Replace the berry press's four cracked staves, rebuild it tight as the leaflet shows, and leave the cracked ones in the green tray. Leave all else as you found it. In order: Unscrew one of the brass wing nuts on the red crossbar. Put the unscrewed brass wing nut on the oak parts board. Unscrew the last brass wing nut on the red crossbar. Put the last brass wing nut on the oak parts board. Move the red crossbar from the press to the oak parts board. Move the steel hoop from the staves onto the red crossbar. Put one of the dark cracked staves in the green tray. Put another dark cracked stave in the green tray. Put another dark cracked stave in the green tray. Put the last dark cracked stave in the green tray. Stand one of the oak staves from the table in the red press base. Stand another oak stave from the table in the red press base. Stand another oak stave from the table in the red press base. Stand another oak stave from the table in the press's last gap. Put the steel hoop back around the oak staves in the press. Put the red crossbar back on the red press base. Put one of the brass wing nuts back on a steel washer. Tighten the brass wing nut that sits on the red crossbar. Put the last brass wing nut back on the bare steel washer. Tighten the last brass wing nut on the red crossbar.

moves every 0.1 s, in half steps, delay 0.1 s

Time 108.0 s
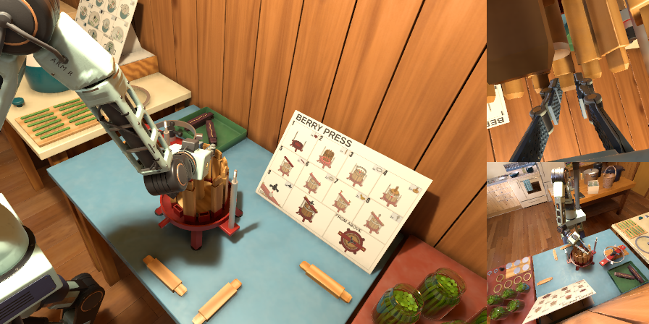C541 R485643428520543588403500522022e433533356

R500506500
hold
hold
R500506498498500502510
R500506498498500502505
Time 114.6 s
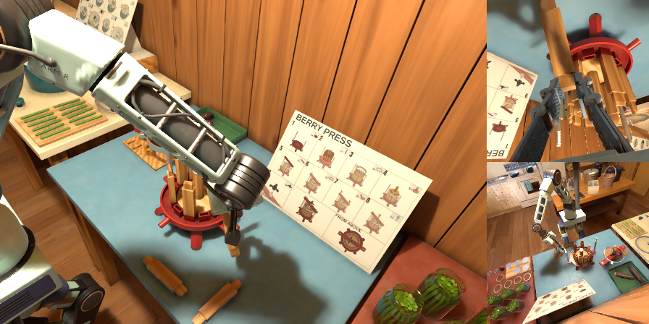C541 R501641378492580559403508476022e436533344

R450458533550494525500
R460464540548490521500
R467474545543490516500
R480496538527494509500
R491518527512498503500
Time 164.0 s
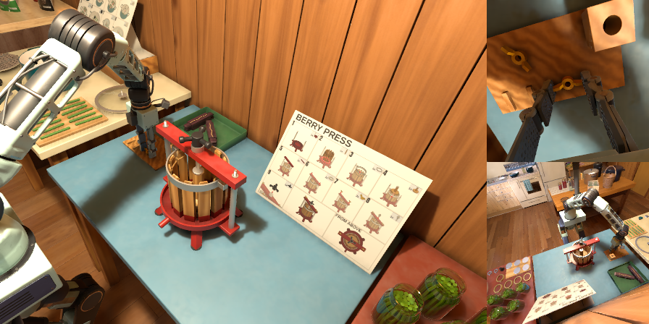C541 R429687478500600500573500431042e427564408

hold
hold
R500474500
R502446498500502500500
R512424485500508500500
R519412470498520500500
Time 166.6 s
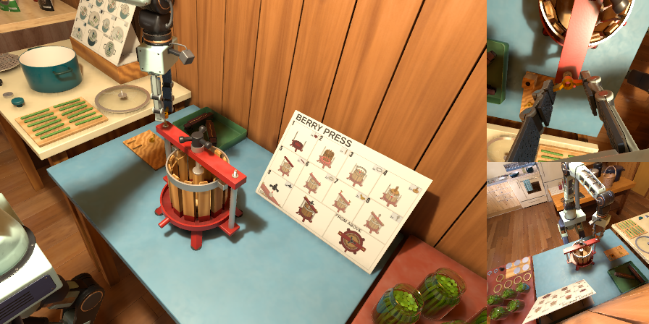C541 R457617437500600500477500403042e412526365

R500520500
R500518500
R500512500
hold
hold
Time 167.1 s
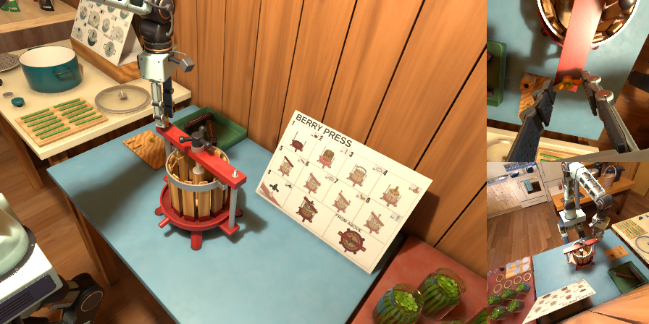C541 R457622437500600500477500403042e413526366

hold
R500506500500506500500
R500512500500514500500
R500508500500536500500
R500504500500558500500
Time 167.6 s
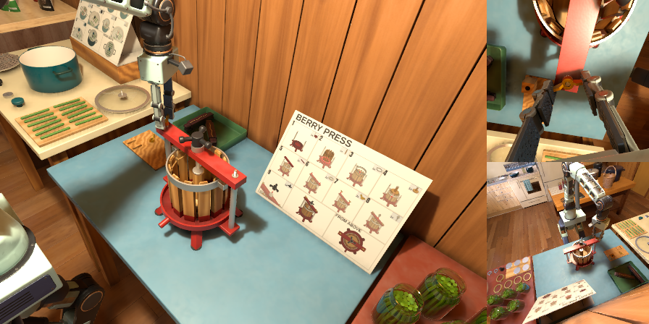C541 R457623437500600500469500405042e413526366

R500504500500574500500
R500504500500580500500
R500504500500568500500
R500504500498548500510
R500504500498524500500
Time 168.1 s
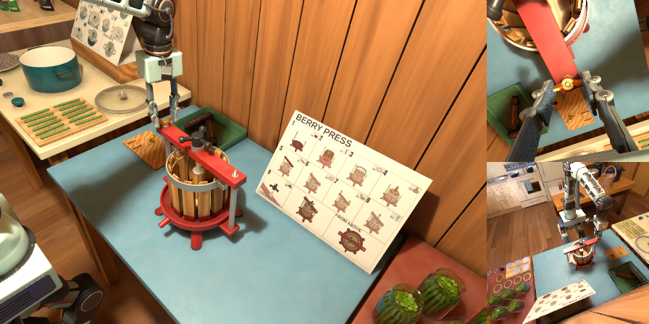C541 R457623437500600500418500442042e411526367

hold
R500500498
R500500496
R507500487
R517498476
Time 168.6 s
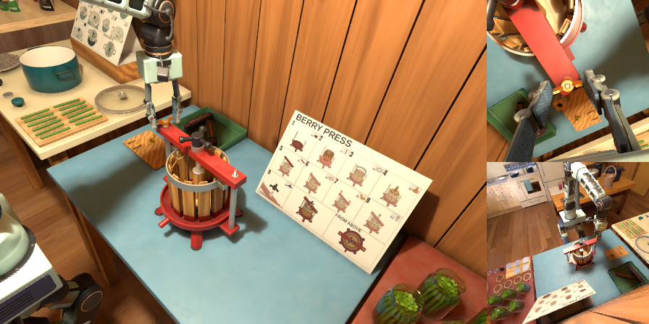C541 R457624436500600500415500448052e411526368

R517500474
R512504477
R507502487
hold
hold
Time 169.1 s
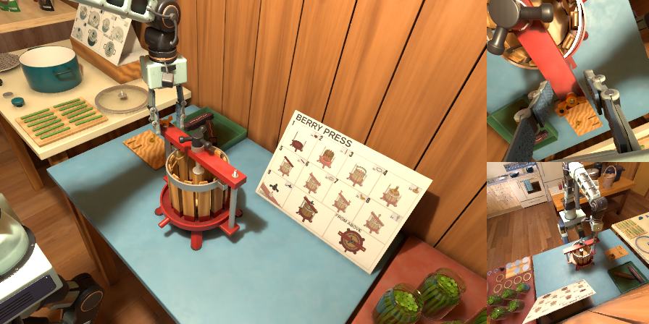C541 R460624431500600500415500448052e410525365

R500500500500500500460
R500500500500500500460
R500500500500500500460
R500500500500500500460
R500500500500500500471
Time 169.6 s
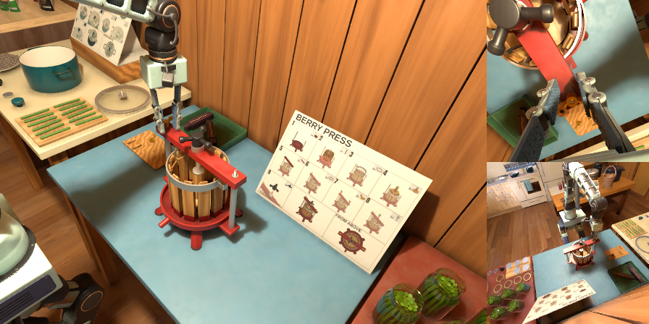C541 R460624431500600500415500448022e410525365

hold
hold
hold
R496502500
R474504499
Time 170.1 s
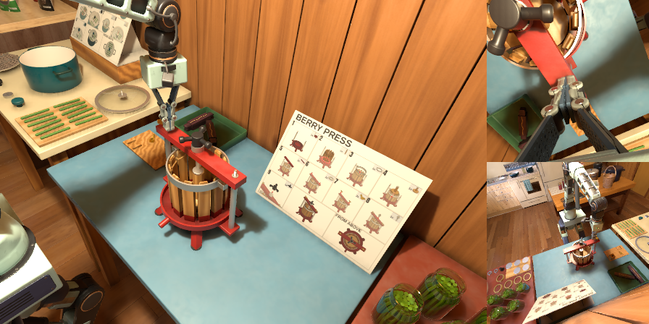C541 R460624431500600500415500448000e410525365

R450504501
R448502521
R459502544
R488502559
R518500558e534520538
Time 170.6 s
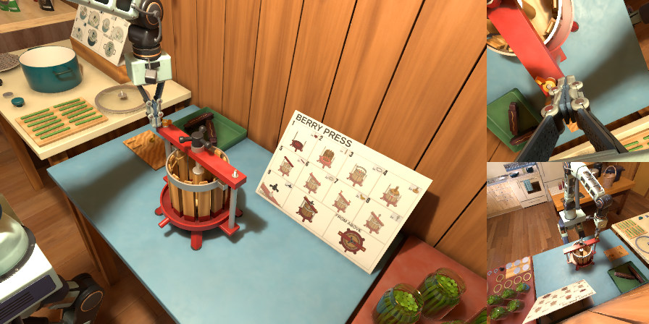C541 R450625437500600500415500448000e407525365

R546500539
R561502512
R556500481
R541500456
R516500441
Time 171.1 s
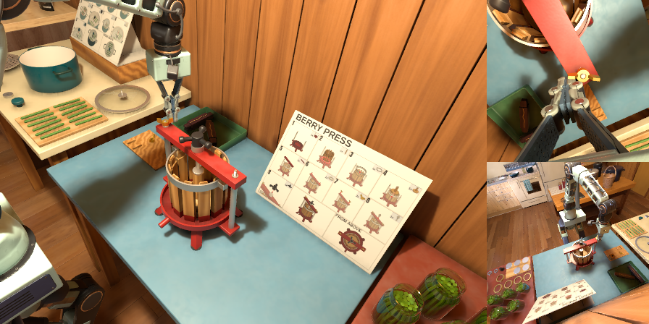C541 R462625441499600500415499448000e415529372

R486500440
R458500458
R442498480
R440498514
R456500542
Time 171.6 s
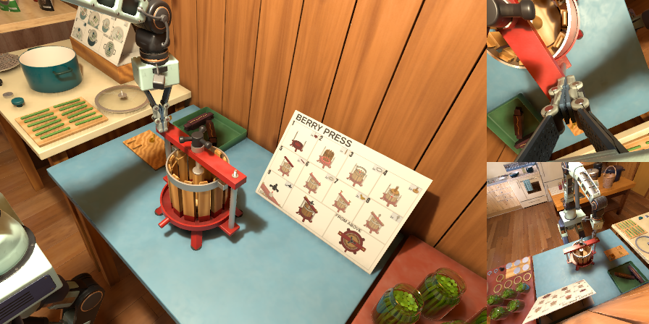C541 R454625431500600500415500448000e408524363

R482502559
R512500560
R540500544
R556502522
R559500490
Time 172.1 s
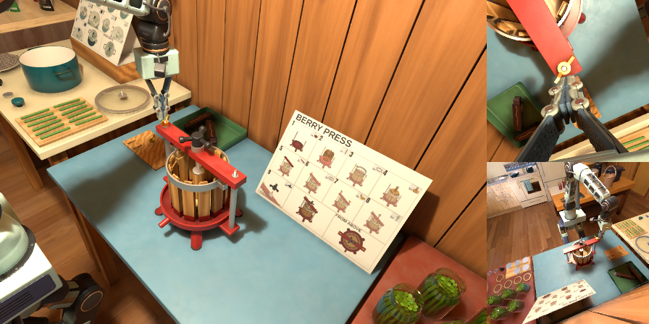C541 R456625443500600499415500448000e412528371

R548500461
R522500442
R492500439
R462500454
R444500476
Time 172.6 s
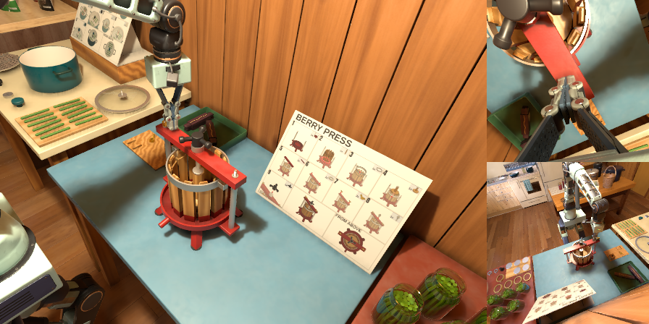C541 R462625432500600500415500448000e413526367

R441500508
R450498535
R477500554
R504500563
R533502550
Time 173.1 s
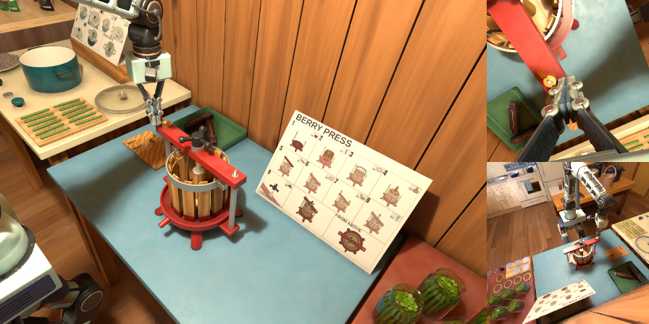C541 R450625438500600500415500448000e408525366

R554502527e540520524
R561500496
R554500467
R525500446
R500500438
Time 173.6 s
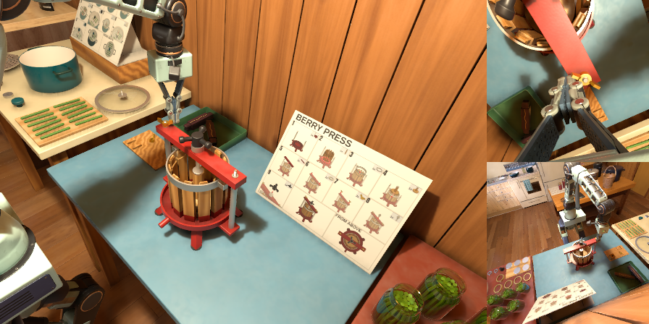C541 R463625439500600500415500448000e416529371

R469498449
R447500471
R440500500
R447498529
R471500551
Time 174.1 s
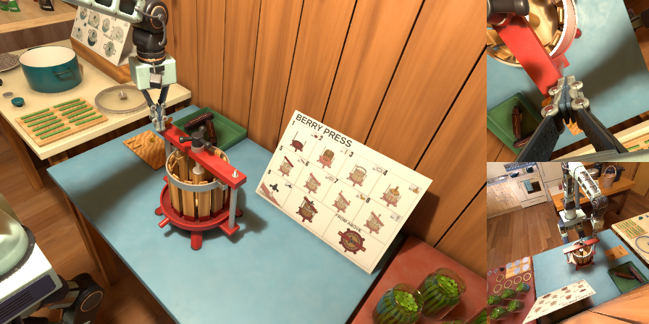C541 R453625431500600500415500448000e408524363

R496502562
R527502553
R546500539
R536500520
hold
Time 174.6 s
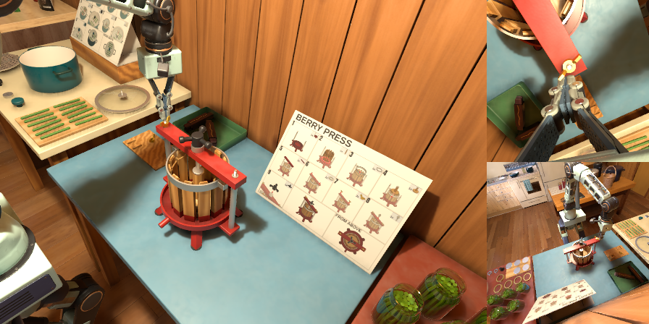C541 R457625444500600499415499448000e414528372

R500500498
hold
R506500497
R526500484
R541500468
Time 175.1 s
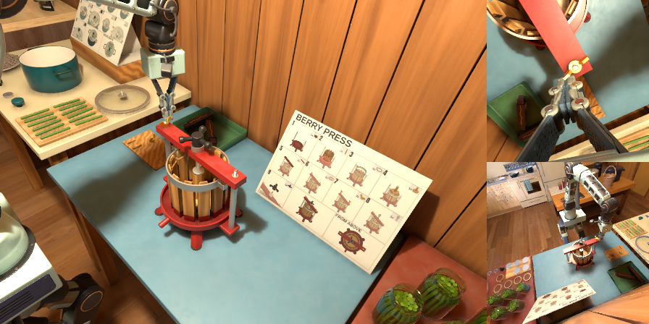C541 R458625444500600500415500448000e415529372

R533500451
R510500441
R487498450
R473498467
R464500482
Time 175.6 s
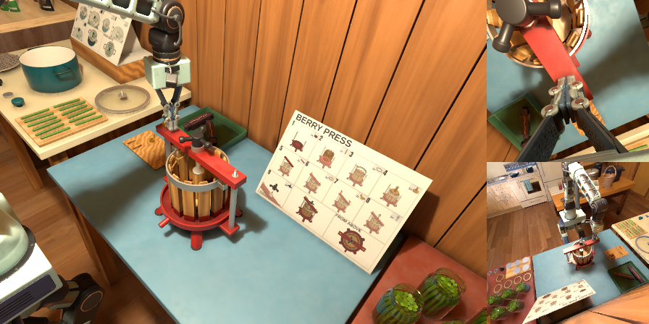C541 R462625432500600501415500448000e413526366

R463500492
R476500498
hold
hold
hold
R518496504
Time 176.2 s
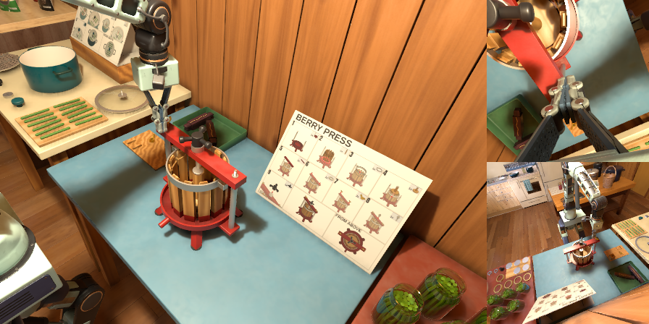C541 R456625430500600500415500448000e408524363

R534492505
R528494503
hold
hold
hold
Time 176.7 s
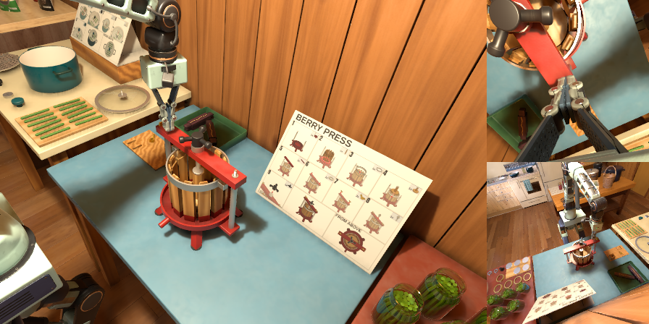C541 R460624430500600500415499448000e411525364

R500474500
R500450502
R490448515500496500500
R478466536500490500516
R465500565500478502500
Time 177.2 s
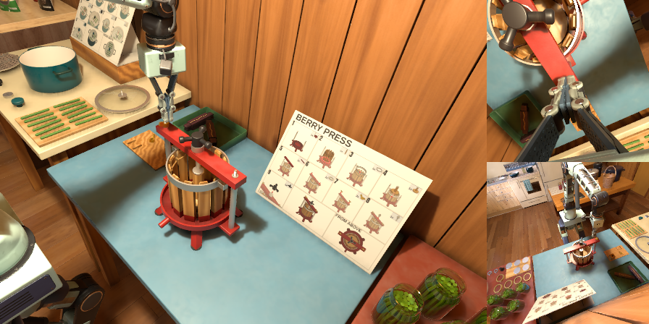C541 R459615432500600500415500447000e409524363

R455530584500468502527
R455556588500466502500e531530555
R455572586500468502515
R464582579502470502500
R466590577502470500513
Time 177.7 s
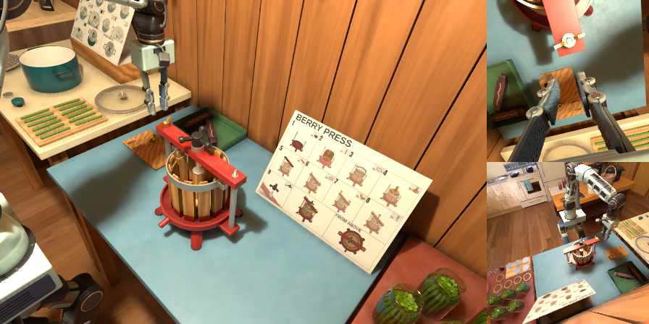C541 R448625453498600499433498426033e415531376

R467592573504474500500
R469592571504476500513
R471590571502476498500
R471590573502476496500
R466588577504476498500
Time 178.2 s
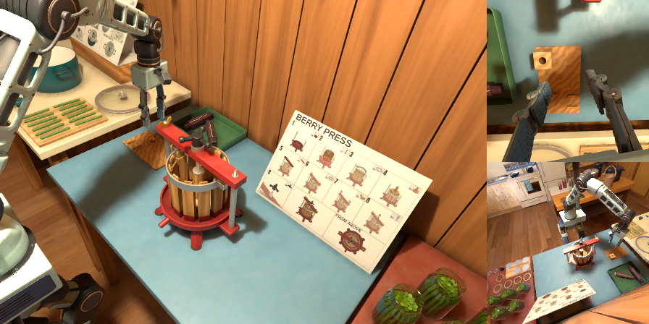C541 R439650473498600499454498411056e420546396

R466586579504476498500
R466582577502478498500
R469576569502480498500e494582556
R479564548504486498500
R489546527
